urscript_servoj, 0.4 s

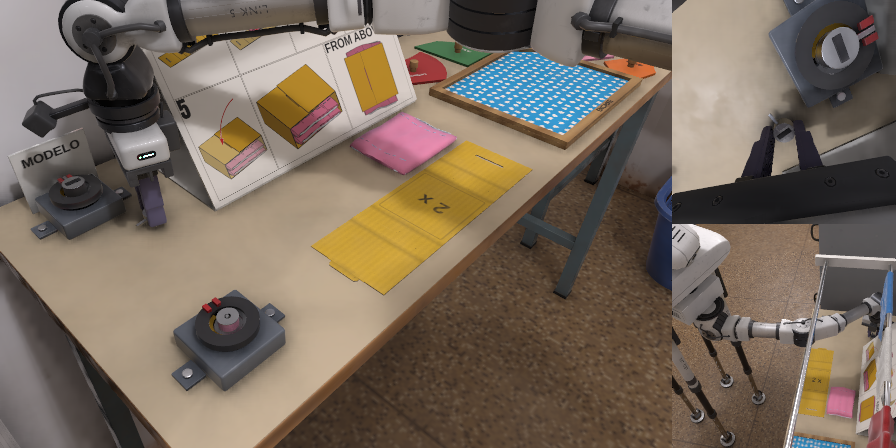R joints -17 91 -101 51 -83 83 -27, 742 457 20, 1 0 -100, 100 8 1, 25. Torso joints 566. Camera 188 485 430, 69 -34 -64, -43 -90 2
servoj([-0.3014, 1.5892, -1.7541, 0.8941, -1.4506, 1.4405, -0.4674])
rq_move(198)
set_torso([0.566])

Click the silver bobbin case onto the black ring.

servoj([-0.2939, 1.6166, -1.7437, 0.9117, -1.4377, 1.4641, -0.4047])
rq_move(255)
